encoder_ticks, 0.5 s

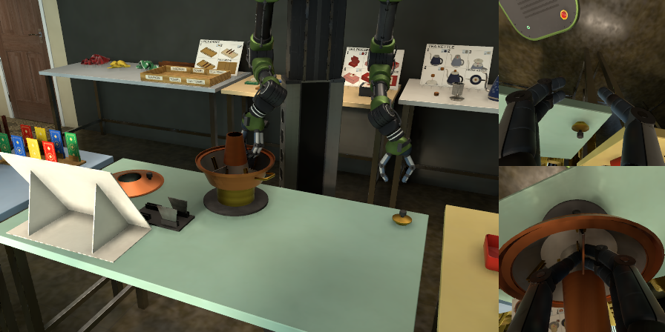R joints 0 -39 123 -37 -99 -41, 220 -308 160, 27 -16 -95, 68 73 7, 0, tips 0 -7 146, 12 9 146, -12 7 147. L joints -18 -33 103 -45 -64 -69, 280 229 63, 21 -7 -97, 34 94 0, 48, tips 0 33 146, 12 -32 146, -12 -32 147. Torso joints 824. Base. Camera 1657 -459 736, -91 10 -40, 11 99 -1
2049,1604,3446,1633,926,1586,0,0,-7,146,12,9,146,-12,7,147,1844,1670,3224,1533,1320,1263,48,0,33,146,12,-32,146,-12,-32,147,824,0,0,2048

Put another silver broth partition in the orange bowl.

2051,1609,3422,1634,942,1595,0,0,4,141,12,1,143,-12,-3,143,1845,1670,3224,1533,1320,1263,48,0,33,146,12,-32,146,-12,-32,147,824,0,0,2048
